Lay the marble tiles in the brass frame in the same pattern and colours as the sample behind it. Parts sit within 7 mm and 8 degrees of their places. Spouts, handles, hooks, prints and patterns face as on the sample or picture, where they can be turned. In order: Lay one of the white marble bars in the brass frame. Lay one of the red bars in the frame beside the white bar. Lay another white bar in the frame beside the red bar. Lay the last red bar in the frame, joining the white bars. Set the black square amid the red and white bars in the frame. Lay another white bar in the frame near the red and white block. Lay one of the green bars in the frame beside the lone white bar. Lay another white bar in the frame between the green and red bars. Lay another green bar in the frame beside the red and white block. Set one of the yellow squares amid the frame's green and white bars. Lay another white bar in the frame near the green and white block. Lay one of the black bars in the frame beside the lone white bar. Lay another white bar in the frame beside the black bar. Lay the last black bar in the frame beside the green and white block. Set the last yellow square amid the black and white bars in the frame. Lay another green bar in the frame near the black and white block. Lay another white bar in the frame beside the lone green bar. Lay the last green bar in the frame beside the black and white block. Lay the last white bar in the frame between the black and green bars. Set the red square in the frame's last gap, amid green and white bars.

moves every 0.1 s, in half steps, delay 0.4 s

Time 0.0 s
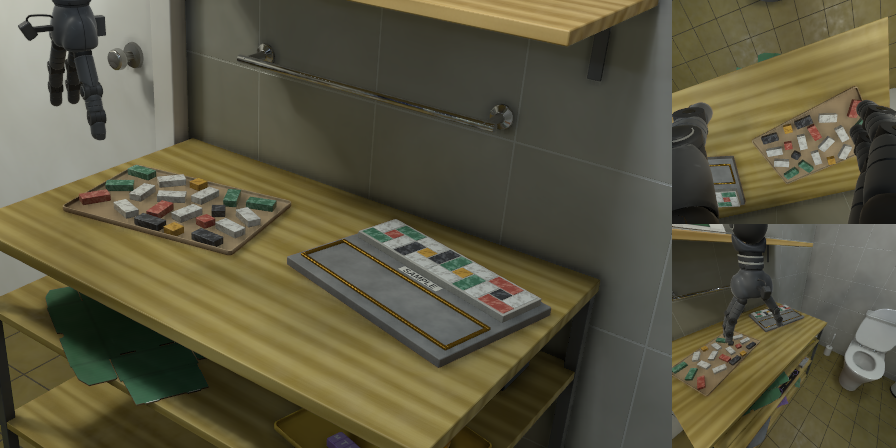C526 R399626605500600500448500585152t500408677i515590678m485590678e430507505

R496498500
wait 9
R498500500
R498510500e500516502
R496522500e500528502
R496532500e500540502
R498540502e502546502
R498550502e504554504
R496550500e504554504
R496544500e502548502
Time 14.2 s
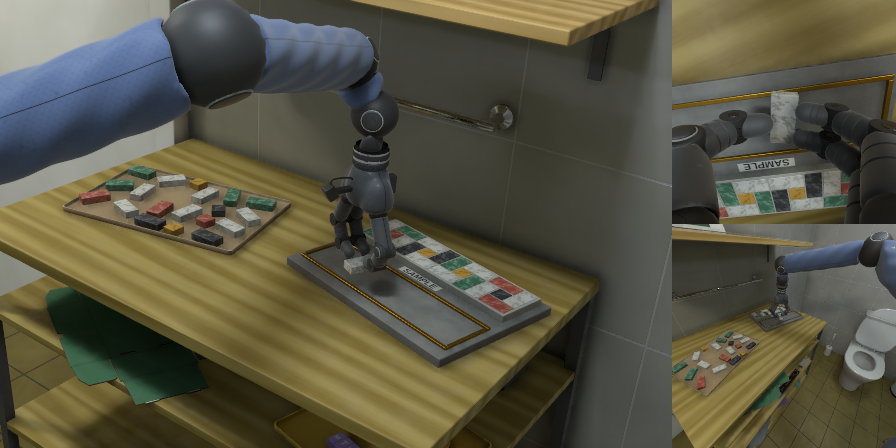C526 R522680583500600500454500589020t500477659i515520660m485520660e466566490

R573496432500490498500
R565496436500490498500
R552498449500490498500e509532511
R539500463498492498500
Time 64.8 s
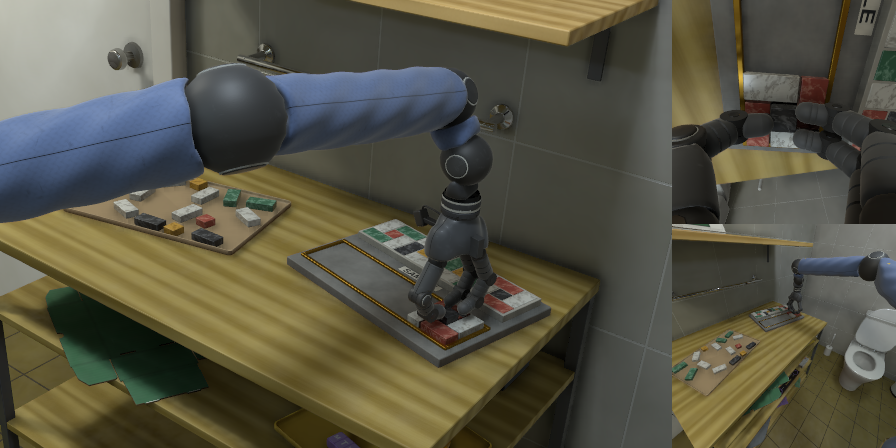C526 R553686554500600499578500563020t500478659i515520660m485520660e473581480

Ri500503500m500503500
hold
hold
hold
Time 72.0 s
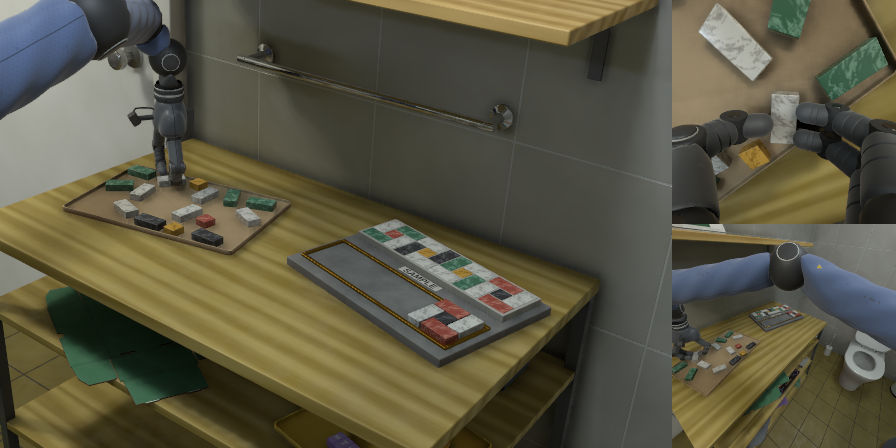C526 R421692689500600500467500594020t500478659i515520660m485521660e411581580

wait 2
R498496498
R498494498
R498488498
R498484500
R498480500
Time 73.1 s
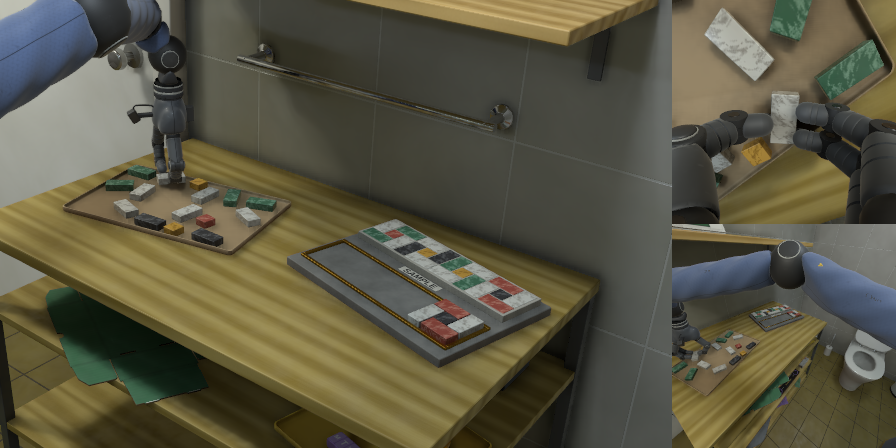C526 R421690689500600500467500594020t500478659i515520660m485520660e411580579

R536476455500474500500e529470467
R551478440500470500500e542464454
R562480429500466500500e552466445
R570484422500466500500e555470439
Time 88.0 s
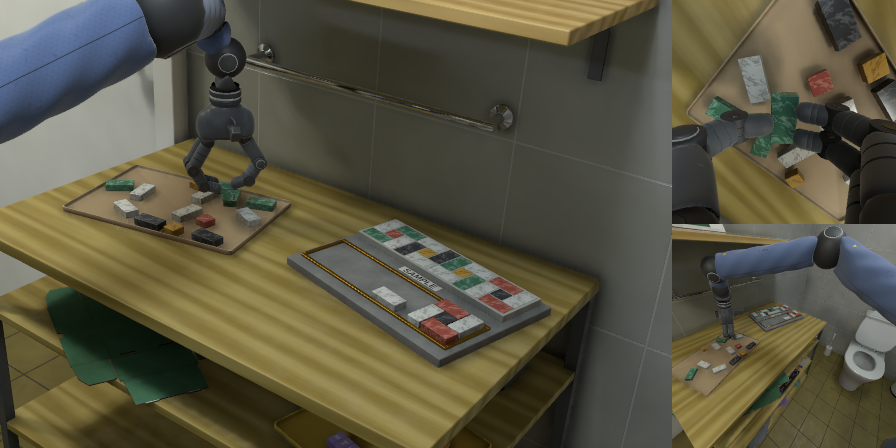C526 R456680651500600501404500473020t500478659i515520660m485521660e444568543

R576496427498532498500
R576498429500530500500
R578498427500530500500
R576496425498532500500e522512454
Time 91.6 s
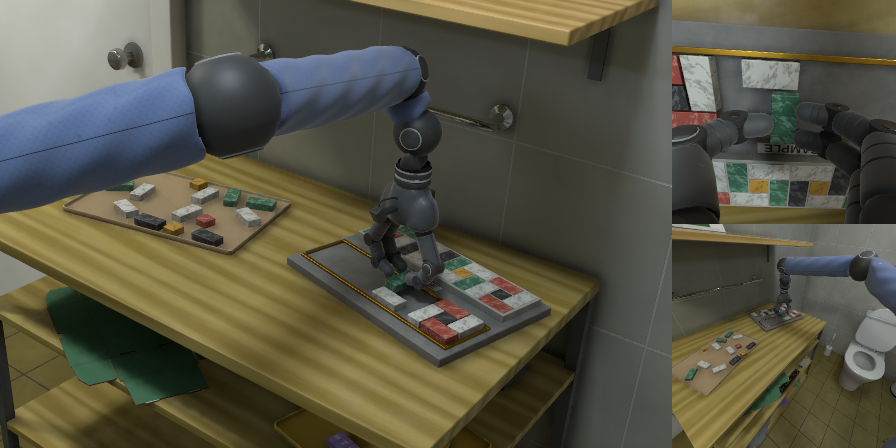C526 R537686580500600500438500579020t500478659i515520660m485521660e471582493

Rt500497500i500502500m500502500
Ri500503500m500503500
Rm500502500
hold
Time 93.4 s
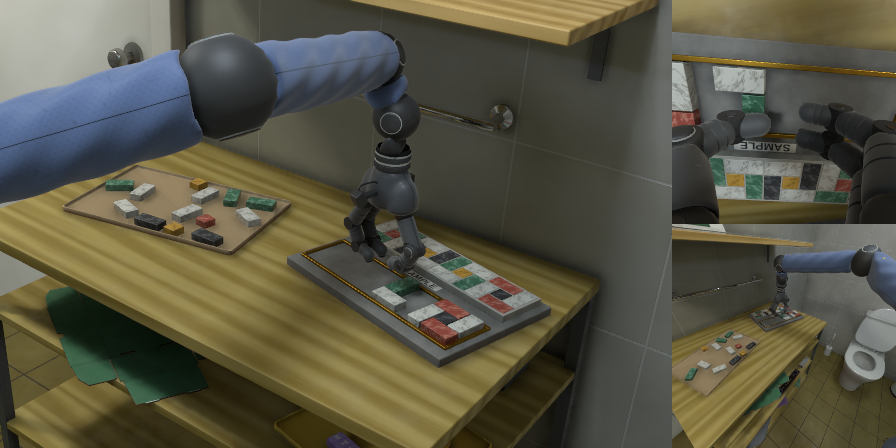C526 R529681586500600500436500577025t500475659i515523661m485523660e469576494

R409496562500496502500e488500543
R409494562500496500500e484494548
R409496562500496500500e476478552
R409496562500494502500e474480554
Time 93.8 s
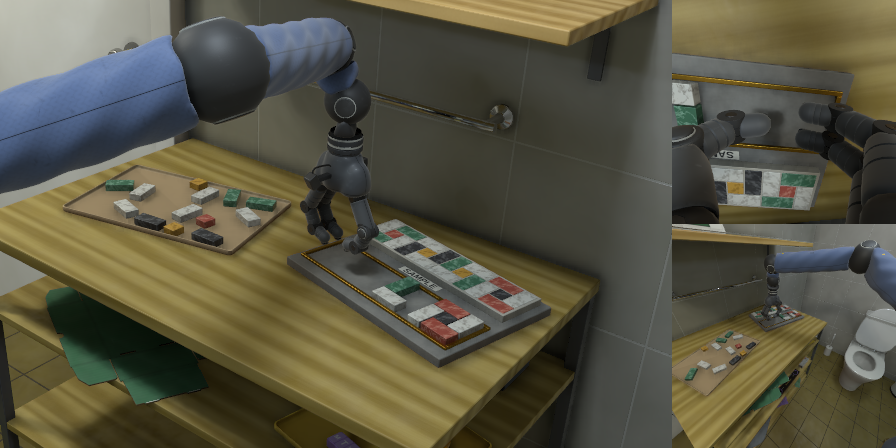C526 R507680600500600500434500575025t500475659i515523661m485523660e467573499

R409496562e478494550
R409498562502496500500e480502552
R411496560500496500500e479506556
R411496560500496502500e477506556
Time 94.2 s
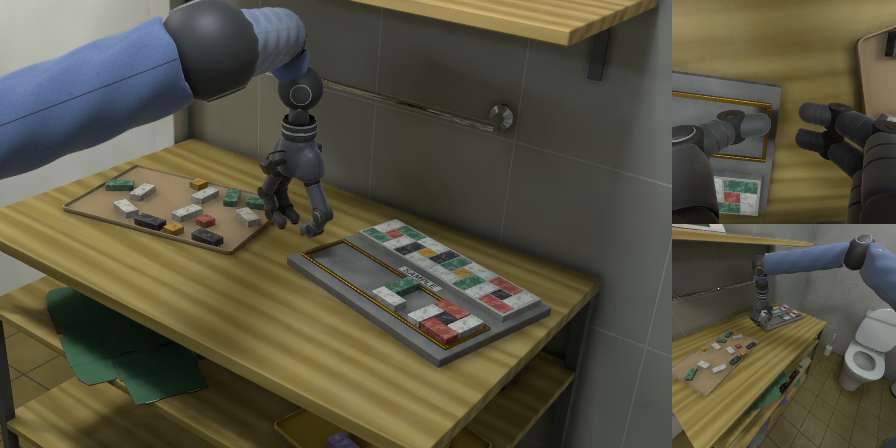C526 R488680614501600500432501573025t500475659i515523661m485523660e463569508

R409496562500496502500e473506560
R409496562500496500500e469506563
R409498562500494500500e467506563
R415508557e469512561
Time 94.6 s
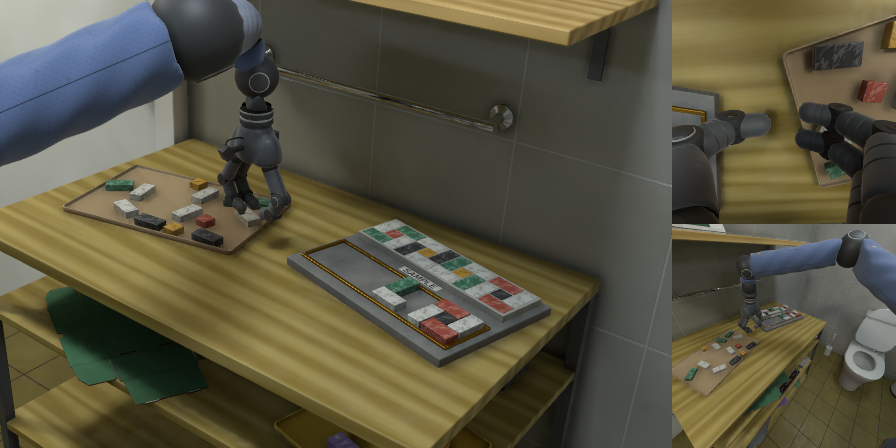C526 R471680626501600500430500571025t500475659i515523661m485523660e458567519

R422518553502496500500e473518556
R437522543502496500500
R451520532
R468518521500498502500
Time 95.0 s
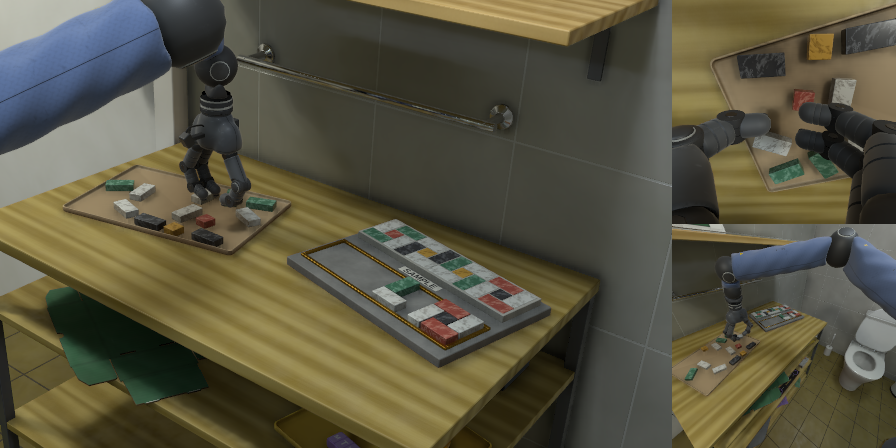C526 R449680641500600500427500568025t500475659i515523661m485523660e451567532

R479512512
R490504505
hold
hold
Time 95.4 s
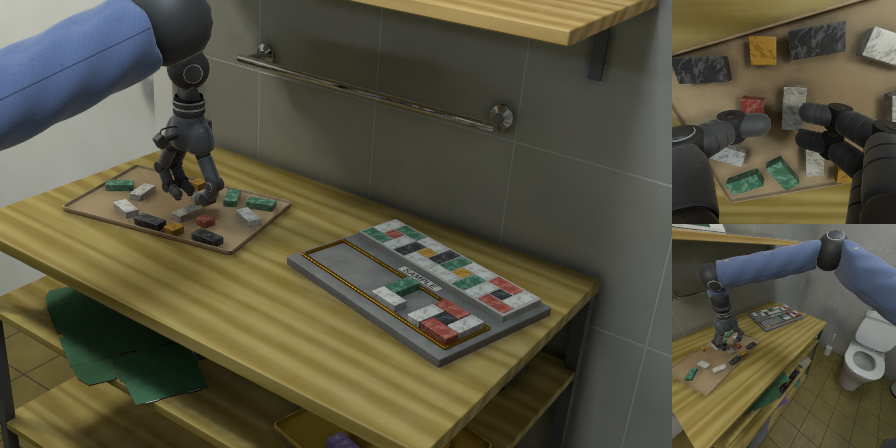C526 R438685649500600500426500567025t500475659i515523661m485523660e446570542

hold
hold
hold
R498500498
hold
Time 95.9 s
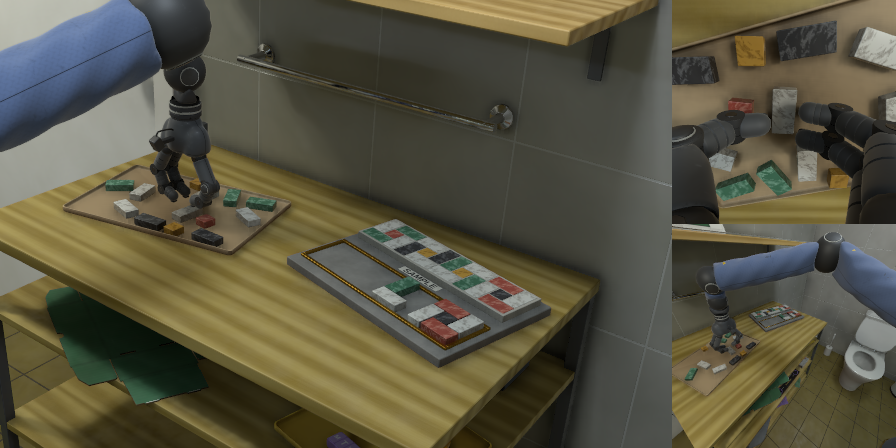C526 R435687650499600500425499566025t500475659i515523661m485523660e445572544

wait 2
R496504500
R496512500
R496516500
R498514500
R498508500
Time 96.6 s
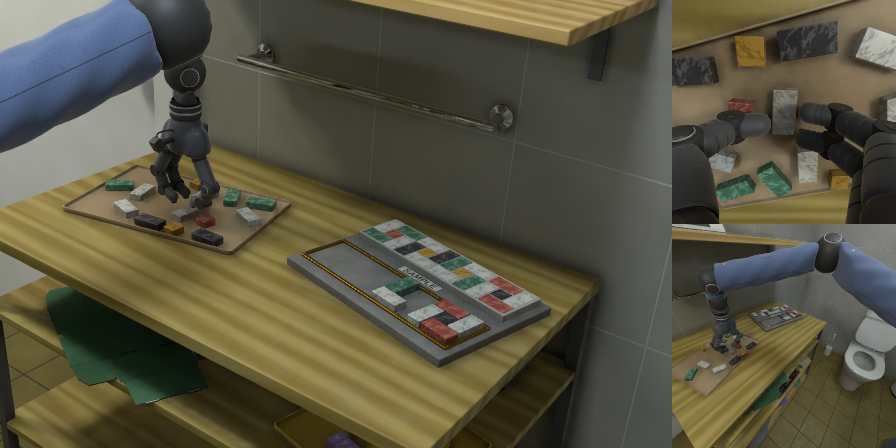C526 R435687650499600500425499566025t500475659i515523661m485523660e445572544

R498504500
hold
hold
R498498498t500506500i500495500m500496500
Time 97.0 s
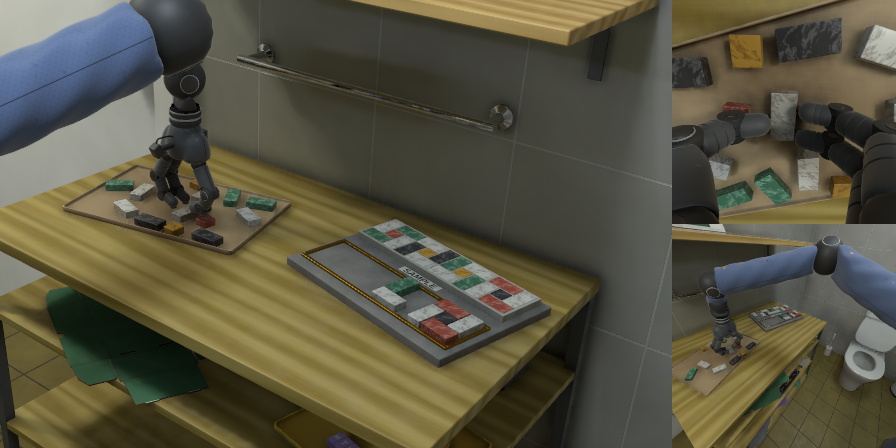C526 R435691650499600500425499566025t500475659i515523661m485523660e445574545

Rm500495500
Rt500506500i500494500m500495500
Rt500500499i500499499m500499499
Rt500501498i500498498m500498498
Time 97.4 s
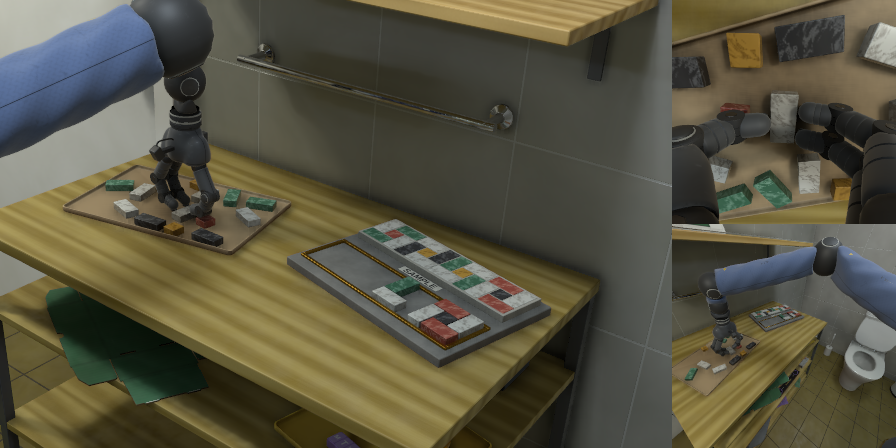C526 R435692651499600500425499566025t500475659i515523661m485523660e445575545

Rt500503497i500497498m500497498
Rt500503498m500498499
hold
hold
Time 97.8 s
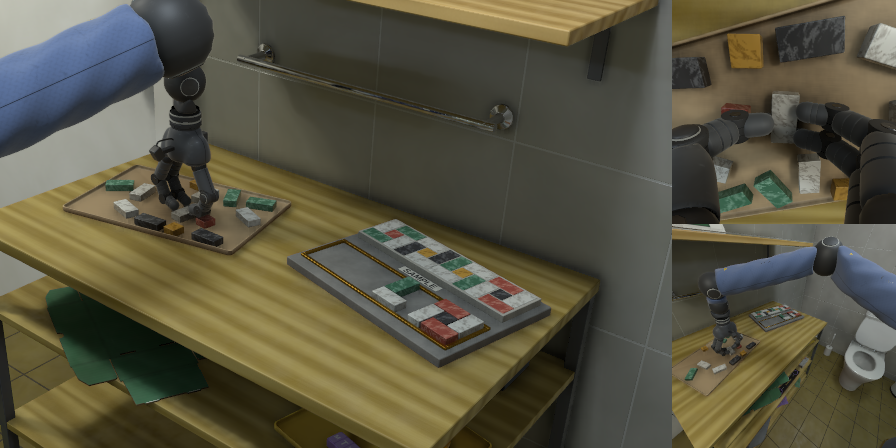C526 R435692650499600500425499566020t500478660i515521661m485521661e446575545

R498494500
R498492500
R496488500
R496484500
R498480500
R500476498500498498500
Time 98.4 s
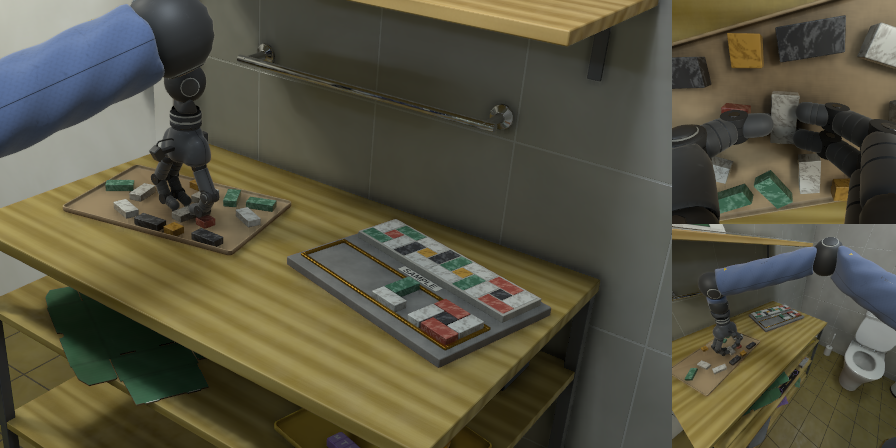C526 R435692650499600500425499566020t500478659i515520660m485521660e446575545

R505474494500494498500
R513472489500490500500e501482488
R530474477500484500500e508482477
R545474466500478500500e513482469
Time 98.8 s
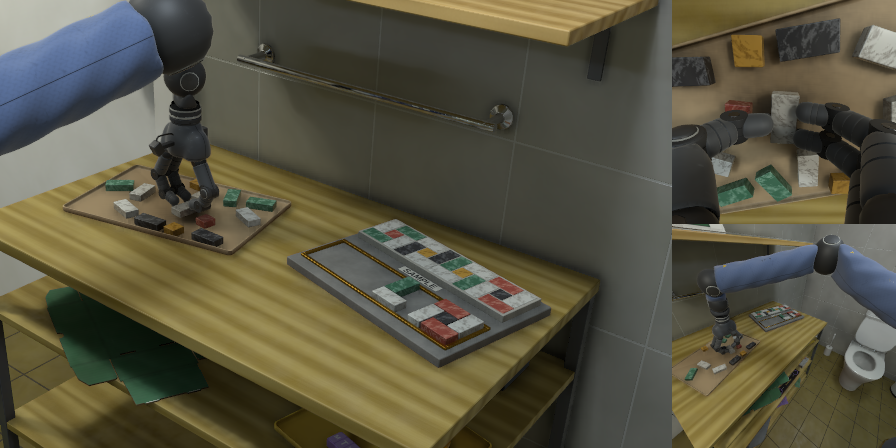C526 R435689650500600500425500566020t500478659i515520660m485521660e445573544

R560478455500474500500e521484458
R574482446500472500500e524486452
R581484441500470500500e526488448
R585488439500470500500e526492448
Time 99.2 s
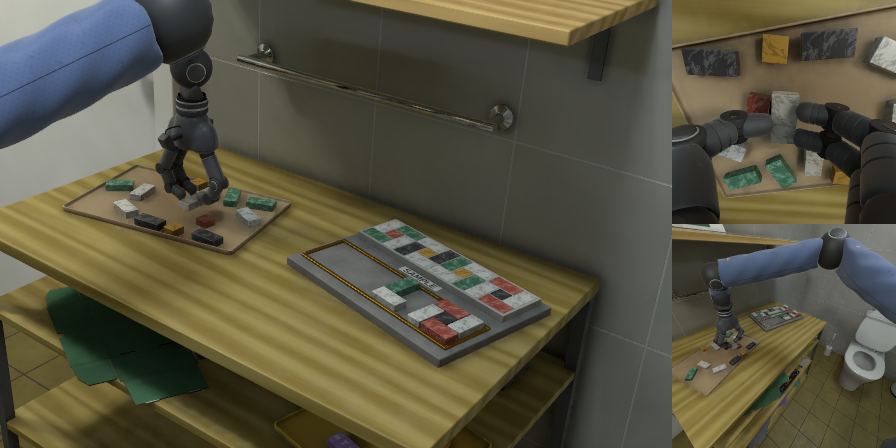C526 R440684647500600500419500559020t500478659i515520660m485521660e446569541

R589492436500470500500e524494450
R591496436500470498500e522496452
R589498436500470498500e518496456
R587496436500470498500e517498458
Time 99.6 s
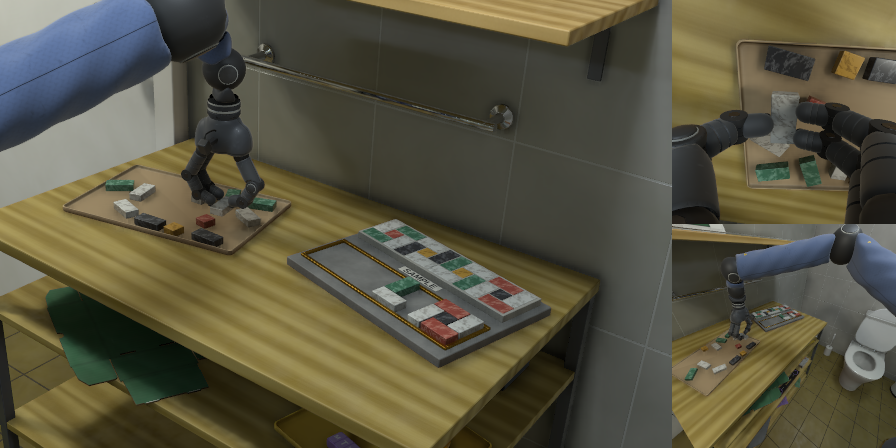C526 R457680635499600501408499540020t500478659i515520660m485521660e451565529

R587496436500470498500
R589496436500470498500e527522458
R589496436500472500500
R589498436500470500500
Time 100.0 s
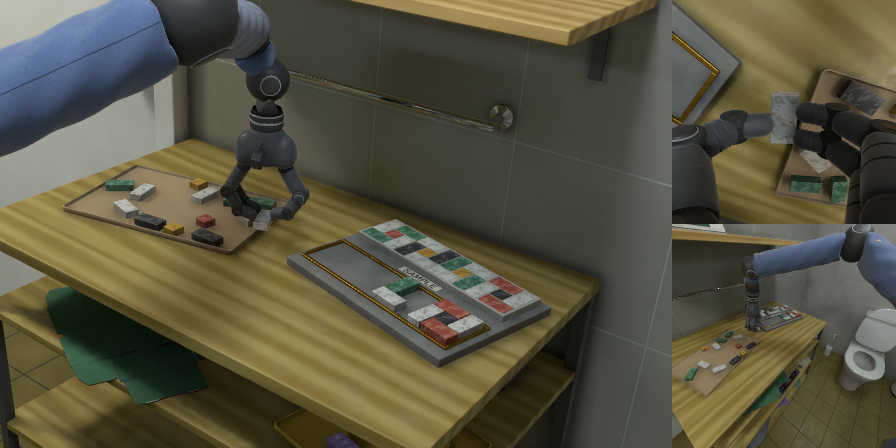C526 R478680621499600501402499518020t500478659i515520660m485521660e456562517

R587498436500470498500
R587496436500470498500e518526472
R589496436500470498500e516528479
R589498434500470498500
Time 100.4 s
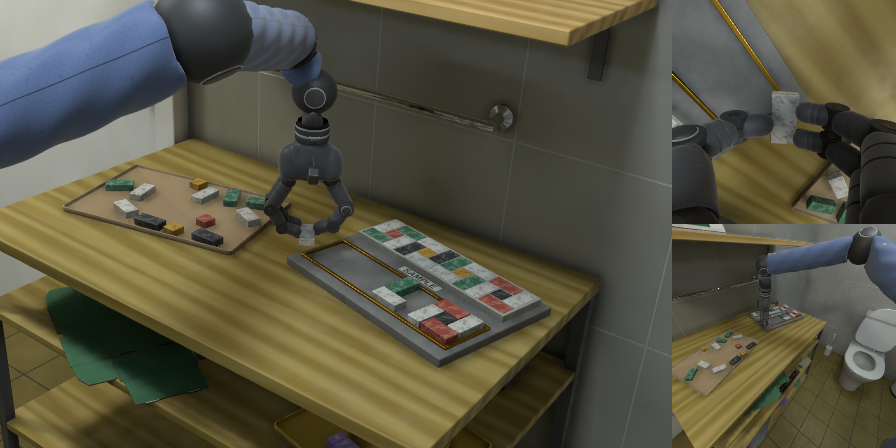C526 R495680609499600501400499498020t500478659i515520660m485521660e461564507

R589494436500470498500
R587494438500470498500e512528497
R581496441500470498500e512532501
R576498443500470498500e507526507
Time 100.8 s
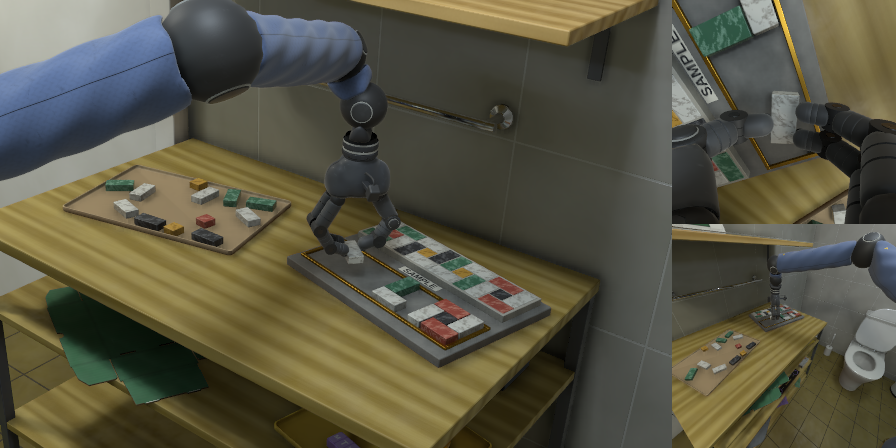C526 R518680594499600501404499472020t500478659i515520660m485521660e465567499

R560500455500474496500e507526513
R545504466500478496500e509534513
R528508478500484498500e507532515
R515510487500490498500e505526518
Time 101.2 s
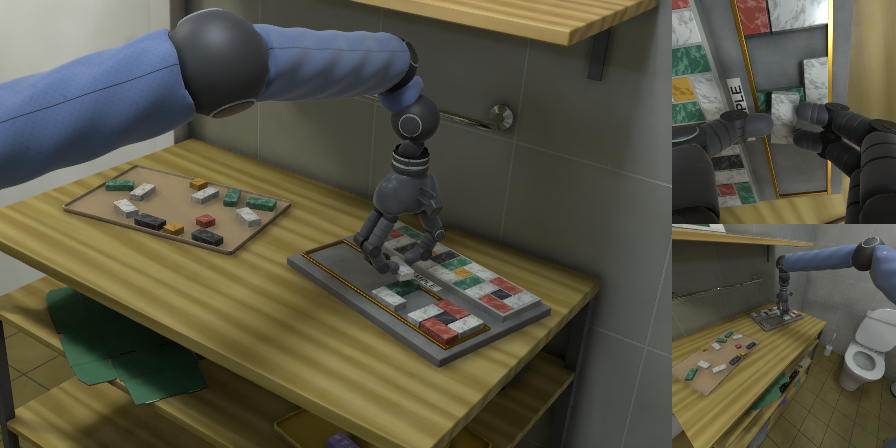C526 R535680582499600501411499454020t500478659i515520660m485521660e467570496

R506504496
R500498498500498498500
hold
hold
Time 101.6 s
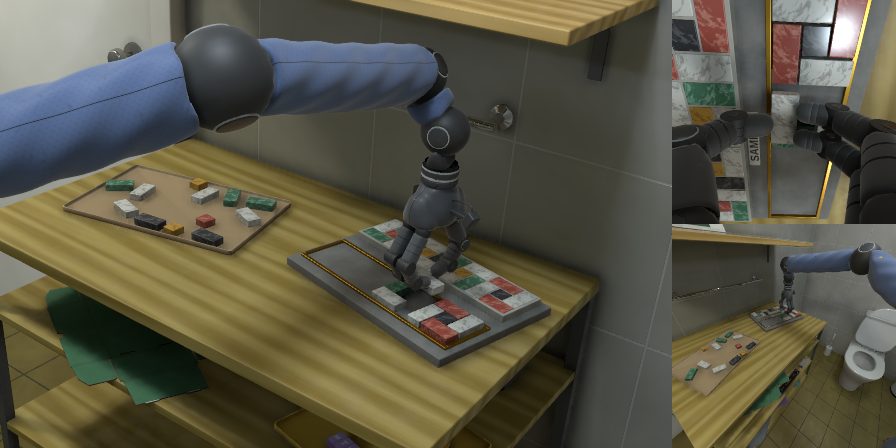C526 R547682574499600501421500439020t500478659i515520660m485521660e468574496

R496496500
hold
R494496502
hold
hold
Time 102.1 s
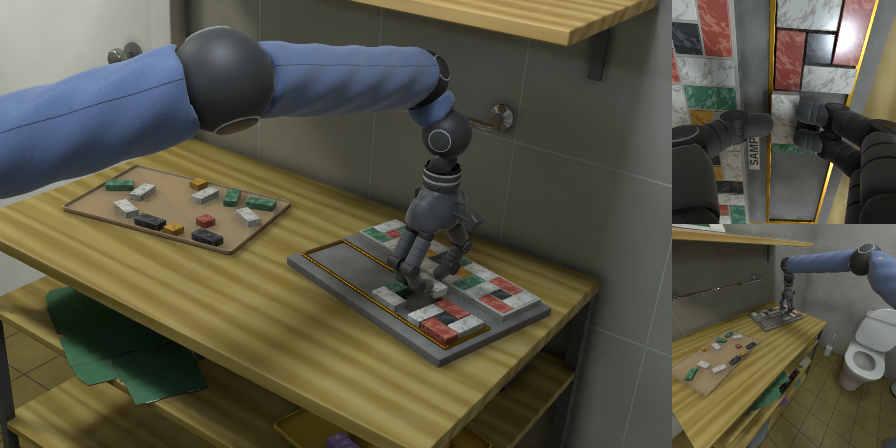C526 R547683573500600500422500438020t500478659i515520660m485521660e468575496

hold
R496504498
R496514498
R496518498
R496516498
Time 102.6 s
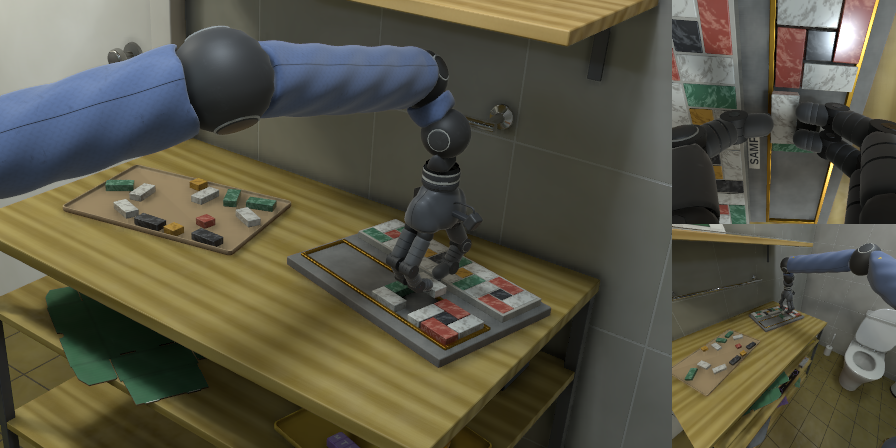C526 R547683574500600500422500438020t500478659i515520660m485521660e468575496

R496510498
R496506498t500502499i500498499
Rt500501500i500499500m500499500
Rt500499500i500501500m500501500
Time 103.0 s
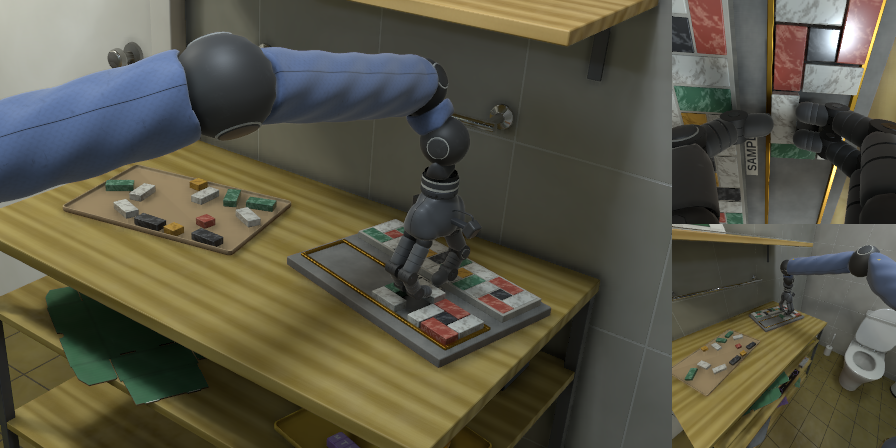C526 R547687574500600500422500438020t500478659i515520660m485521660e469576496

R498496498t500498500i500503500m500503500
Rt500497500
hold
hold
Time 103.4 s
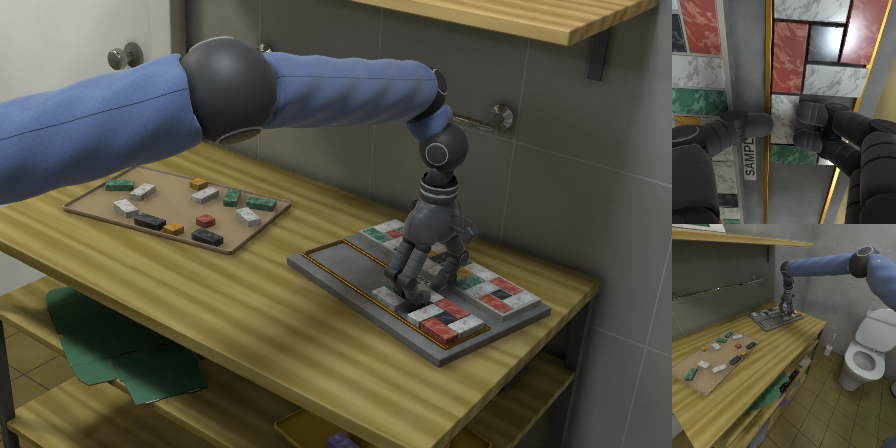C526 R547688574500600500422500438020t500478659i515520660m485520660e469578496

hold
hold
hold
hold
hold
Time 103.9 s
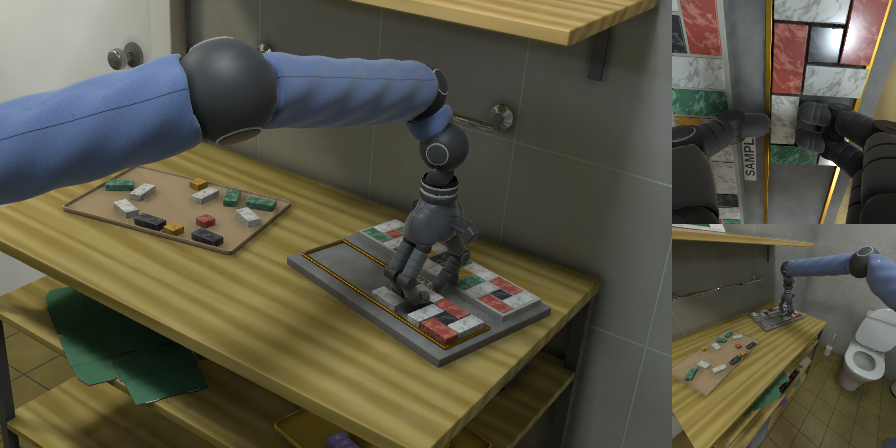C526 R547688574500600500422500438026t500475659i515523660m485523660e469578495

hold
R498496498
hold
R496496498
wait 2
R498488500
R496480500
R486472505500506500500
R475468514500512500500
R456468530500520500500
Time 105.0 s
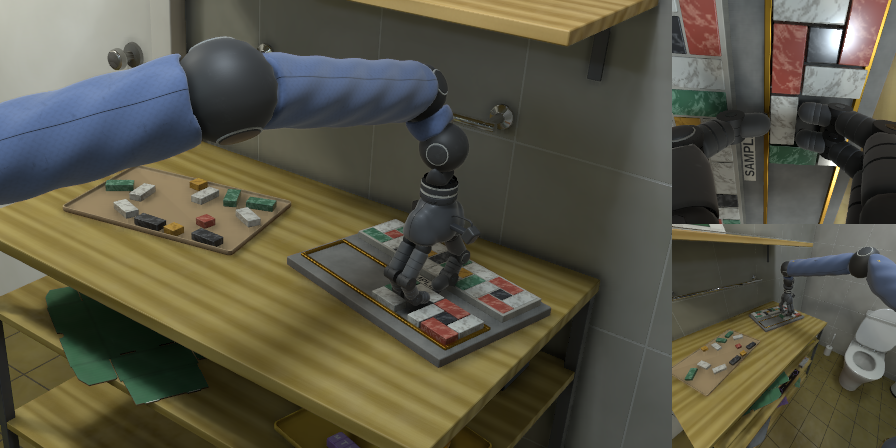C526 R547688573500600500422500438026t500475659i515523660m485523660e469578495

R439472541500528502500
R424482553498532502500
R413490560498534500500e496500518
R407496564500534500500e498504520
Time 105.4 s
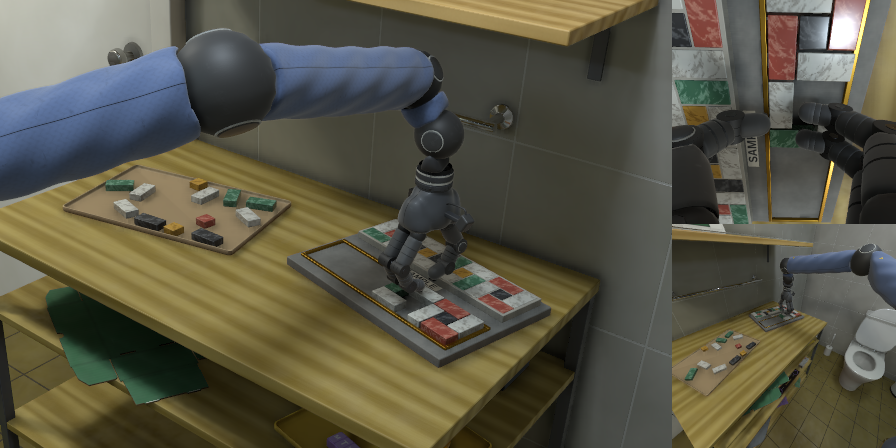C526 R544683576500600501418501443026t500475659i515523660m485523660e468575495

R407496564500534502500e496506524
R407496564500534502500
R407496564500534500500
R407498564500534502500e487498541
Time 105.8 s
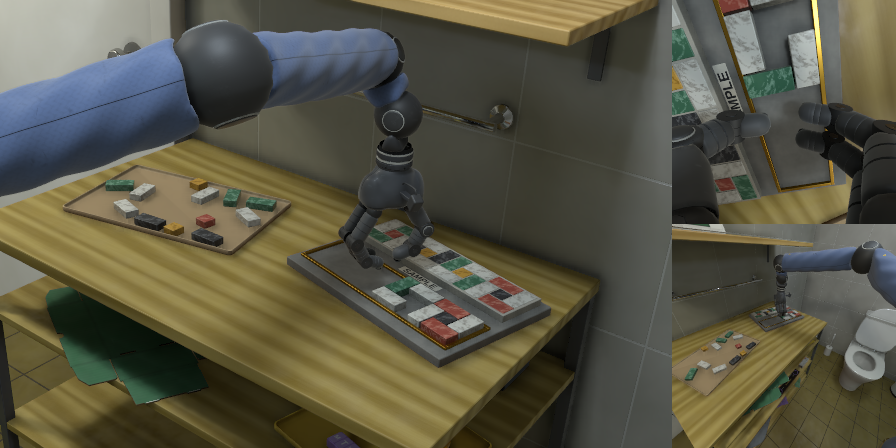C526 R527680587501600500407500464026t500475659i515523660m485523660e468573495

R409496564500534502500e480484548
R409494564500536500500e484496546
R409496562500536500500e488510545
R409498562500534502500e482502552
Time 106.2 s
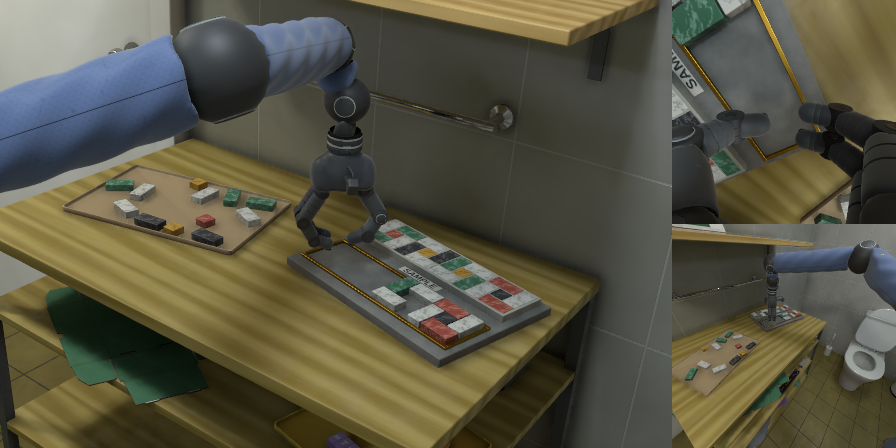C526 R510680600501600500401501486026t500475659i515523660m485523660e467573499

R409496564500534502500e475488556
R407494564500534502500e475496558
R407496564500534500500e477506558
R409498564500534500500e469494561
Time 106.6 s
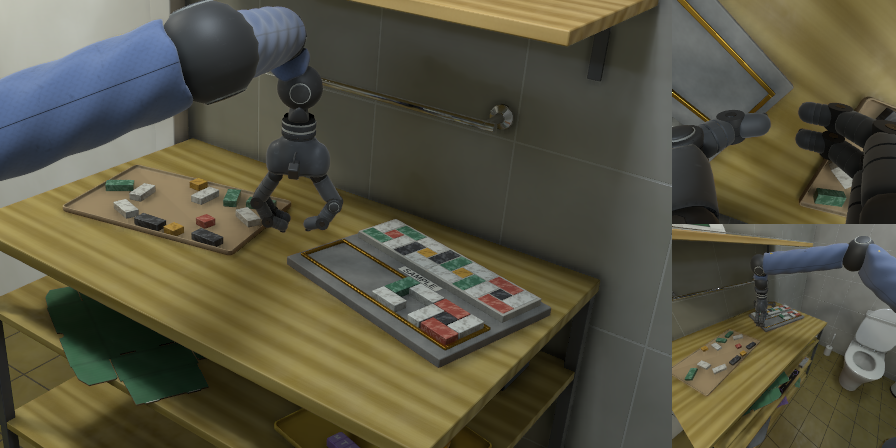C526 R488680615501600500401501516026t500475659i515523660m485523660e463571509

R409498564500534500500e465492563
R409496562502534502500e469504563
R409498562502534502500e469512563
R409496564500534500500e457498566
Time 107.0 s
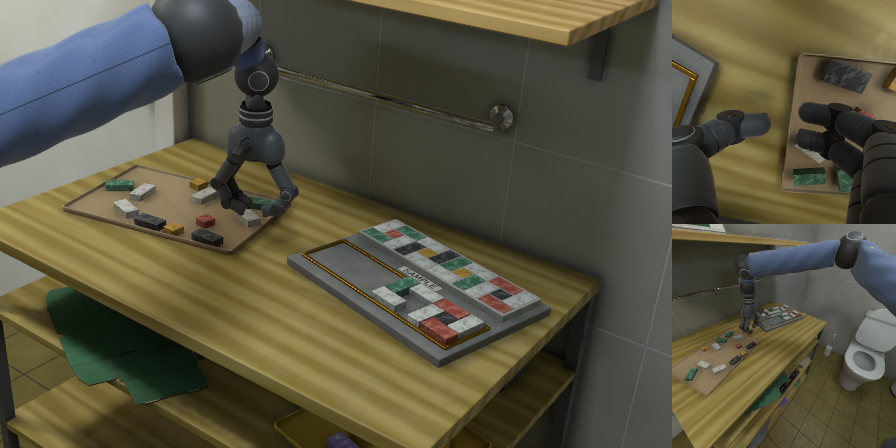C526 R468680629500600500409501541026t500475659i515523660m485523660e457569521

R409496564500534500500e454498570
R409494564500534500500e457508566
R409498562500534500500e457518566
R409498564502534500500e445500567
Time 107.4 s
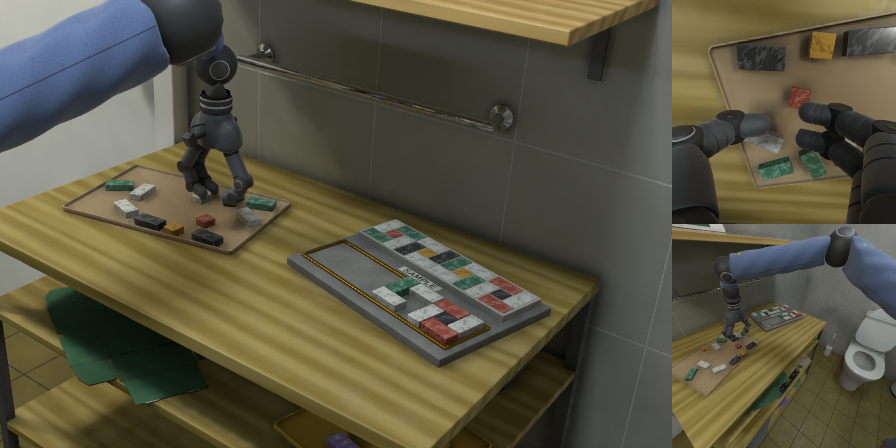C526 R448680643500600500422500563026t500475659i515523660m485523660e450567534

R409498564502534500500e440500569
R407494564500534500500e443514567
R409498562500534500500e443522567
R415510559500534500500e435512564
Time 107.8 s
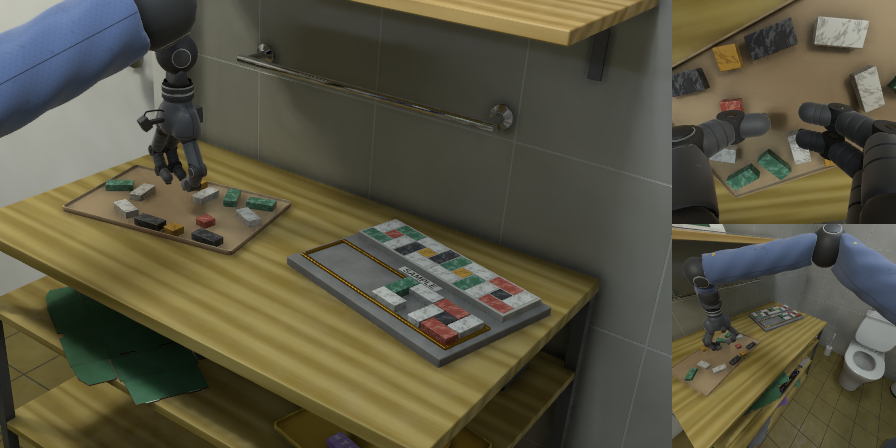C526 R429680657500600500441500581026t500475659i515523660m485523660e440567548

R420520555502534500500e439518559
R435522544502530500500e456528548
R453522532500526500500
R468518521500520500500
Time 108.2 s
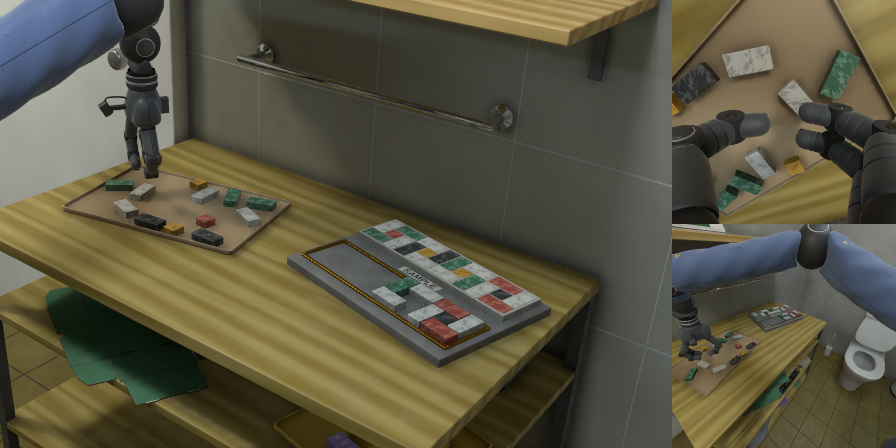C526 R410680670500600500464501593026t500475659i515523660m485523660e427567562

R479514512502512500500
R488504505
hold
hold
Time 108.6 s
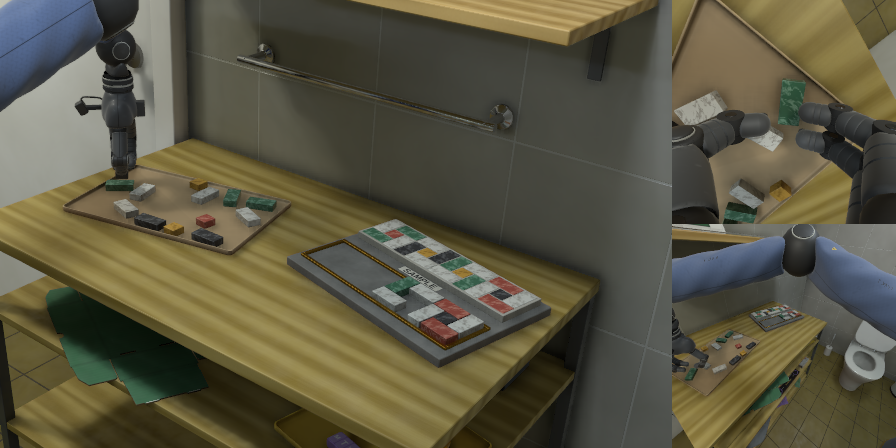C526 R397686679500600499486501599026t500475659i515523660m485523660e416571573

hold
hold
hold
R498500498
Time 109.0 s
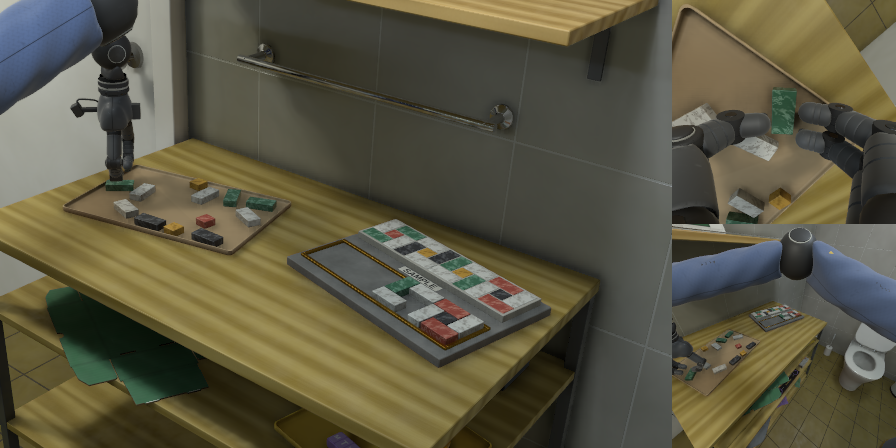C526 R395687680500600500489500599026t500475659i515523660m485523660e415574574

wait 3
R498506500
R498514500
R498516500
R498514500
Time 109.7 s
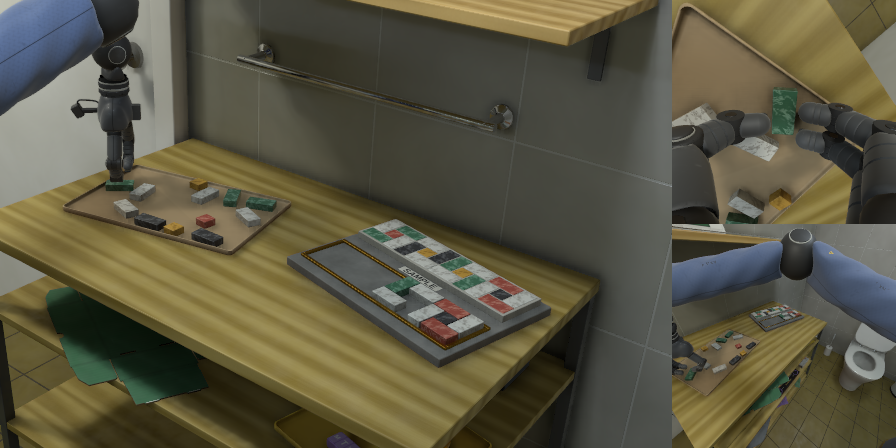C526 R396687680500600500489500599026t500475659i515523660m485523660e415574574

R498512498
R498508498
hold
hold
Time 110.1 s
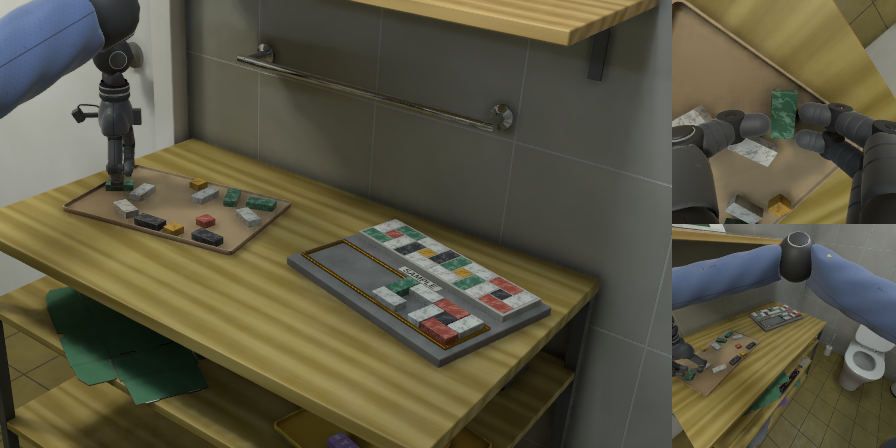C526 R396690680500600500489500599026t500475659i515523660m485523660e415575575

Rt500506500i500495500m500496500
Rt500507500m500495500
Ri500494500m500495500
Rt500499499i500499499m500499500
Rt500501497i500497498m500498498
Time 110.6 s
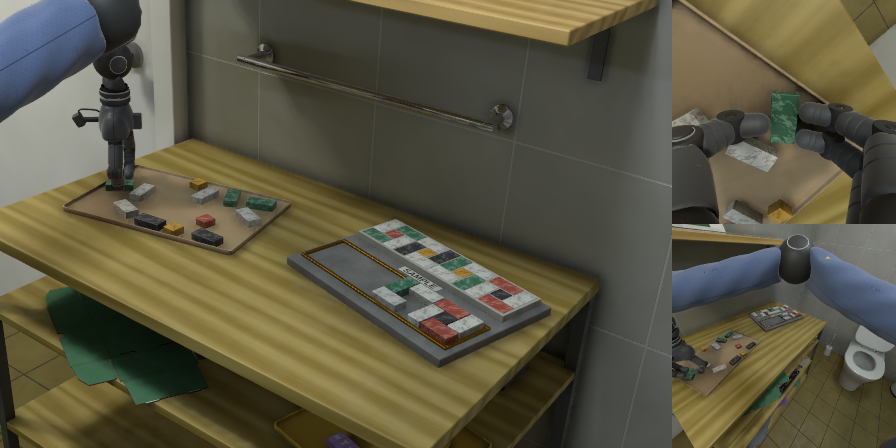C526 R396692680500600500489500599026t500475659i515523660m485523660e416577575

Rt500503497m500497498
Rm500498499
hold
hold
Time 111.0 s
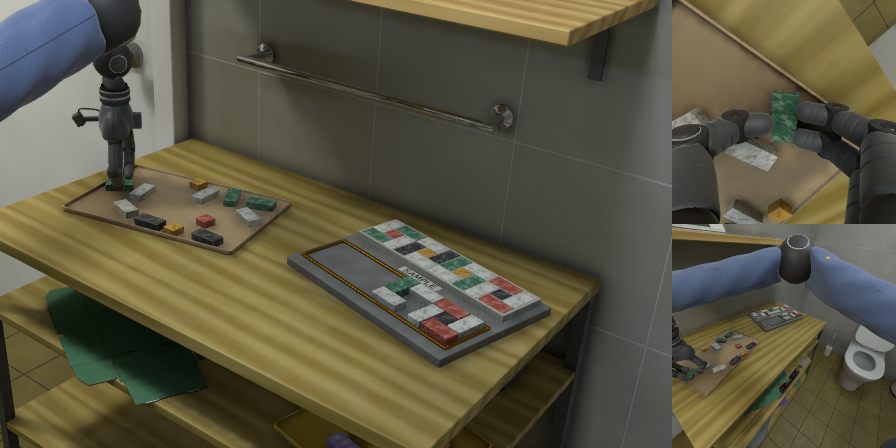C526 R396692680500600500489500599020t500478660i515521661m485521661e416577575

R496496500i500497499
R496494500
R498488500
R498484498
R498480498
R498478498
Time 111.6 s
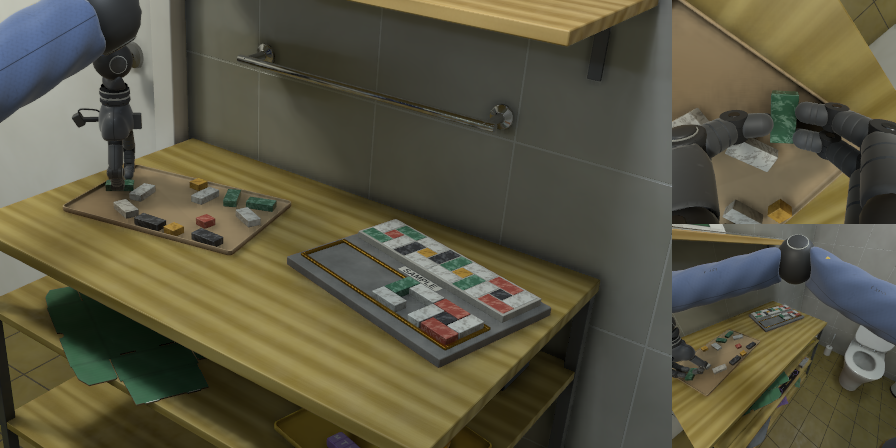C526 R396692680500600500489500599020t500478659i515520660m485520660e416577575

R505474494
R515474487500498500500e505486492
R528474476500494500500e516480481
R543476462500492500500e532482469
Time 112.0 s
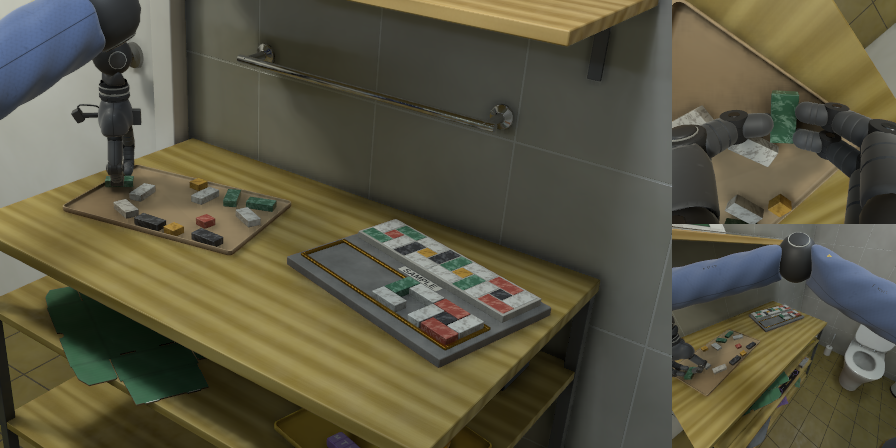C526 R396689680500600500489500599020t500478659i515520661m485520660e416575574

R558478449500492500500e546486456
R571482440500492500500e552484447
R579484433498492500500e555484439
R582486429498492502500e555488439
